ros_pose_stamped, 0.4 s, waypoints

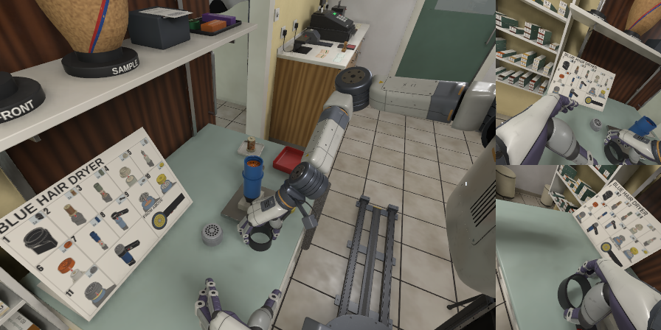R 502 54 74, 0 0 -100, 85 52 0, 59, tips 15 10 125, 24 84 125, 7 84 125, -10 42 56, -22 41 51. L 449 275 234, 30 -82 -50, -94 -34 0, 96, tips 15 12 123, 21 -106 124, 4 -106 125, -13 -107 122, -28 -104 102. Base. Camera 364 458 688, 32 -70 -64, -90 -44 3
right_pose: {position: {x: 0.5022, y: 0.0538, z: 0.0738}, orientation: {x: -0.490, y: -0.872, z: 0.001, w: 0.001}}
right_gripper: {position: 0.0594}
right_thumb: {thumb_x: 0.0154, thumb_y: 0.0097, thumb_z: 0.1246}
right_index: {index_x: 0.0244, index_y: 0.0840, index_z: 0.1254}
right_middle: {middle_x: 0.0066, middle_y: 0.0843, middle_z: 0.1251}
right_ring: {ring_x: -0.0104, ring_y: 0.0419, ring_z: 0.0562}
right_little: {little_x: -0.0218, little_y: 0.0413, little_z: 0.0509}
left_pose: {position: {x: 0.4493, y: 0.2753, z: 0.2339}, orientation: {x: 0.708, y: -0.496, z: 0.411, w: 0.288}}
left_gripper: {position: 0.0960}
left_thumb: {thumb_x: 0.0150, thumb_y: 0.0120, thumb_z: 0.1231}
left_index: {index_x: 0.0211, index_y: -0.1057, index_z: 0.1242}
left_middle: {middle_x: 0.0040, middle_y: -0.1062, middle_z: 0.1253}
left_ring: {ring_x: -0.0126, ring_y: -0.1069, ring_z: 0.1215}
left_little: {little_x: -0.0281, little_y: -0.1044, little_z: 0.1022}
base: {forward: 0.0000, left: 0.0000, turn_left: 0.000}

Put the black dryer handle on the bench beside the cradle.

right_pose: {position: {x: 0.5005, y: 0.0552, z: 0.0220}, orientation: {x: -0.491, y: -0.871, z: 0.000, w: 0.000}}
right_gripper: {position: 0.0448}
right_thumb: {thumb_x: 0.0195, thumb_y: 0.0597, thumb_z: 0.1086}
right_index: {index_x: 0.0216, index_y: 0.0569, index_z: 0.1204}
right_middle: {middle_x: 0.0060, middle_y: 0.0581, middle_z: 0.1180}
right_ring: {ring_x: -0.0106, ring_y: 0.0419, ring_z: 0.0564}
right_little: {little_x: -0.0214, little_y: 0.0413, little_z: 0.0507}
left_pose: {position: {x: 0.4489, y: 0.2753, z: 0.2334}, orientation: {x: 0.708, y: -0.496, z: 0.411, w: 0.289}}
base: {forward: 0.0000, left: -0.0002, turn_left: 0.000}
